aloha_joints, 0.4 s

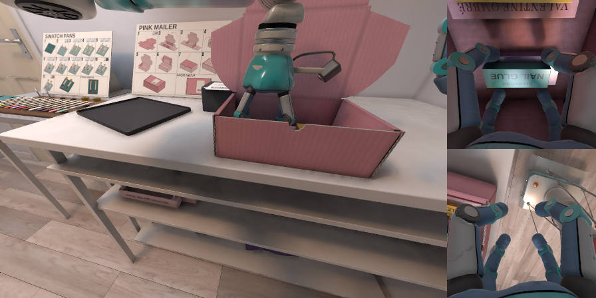R joints 88 58 -59 133 -76 95 125, 316 -165 939, 0 0 -100, -87 50 0, 46, tips 0 -30 123, 30 0 123, 0 29 123, -30 0 123. L joints 86 22 -72 85 -96 90 -58, 448 2 829, -1 1 -100, -74 -68 0, 65, tips 0 38 123, 41 0 123, 0 -40 123, -39 0 123. Torso joints 345. Base. Head 12 32. Camera 166 18 956, 83 17 -54, 21 -98 0
[1.509, 0.381, -1.251, 1.483, -1.669, 1.580, -1.013, 0.51, 0.000, 0.038, 0.123, 0.041, 0.000, 0.123, 0.000, -0.040, 0.123, -0.039, 0.000, 0.123, 1.529, 1.016, -1.037, 2.328, -1.326, 1.658, 2.179, 0.36, 0.000, -0.030, 0.123, 0.030, 0.000, 0.123, 0.000, 0.029, 0.123, -0.030, 0.000, 0.123, 0.345, 0.000, 0.000, 0.000, 0.208, 0.566]

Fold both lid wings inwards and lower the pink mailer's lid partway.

[1.548, 0.395, -1.221, 1.490, -1.630, 1.616, -1.009, 0.47, 0.000, 0.036, 0.123, 0.036, 0.000, 0.123, 0.000, -0.036, 0.122, -0.036, 0.000, 0.123, 1.529, 1.016, -1.037, 2.329, -1.327, 1.658, 2.179, 0.36, 0.000, -0.030, 0.123, 0.030, 0.000, 0.123, 0.000, 0.030, 0.123, -0.030, 0.000, 0.123, 0.345, 0.000, 0.000, 0.000, 0.208, 0.565]
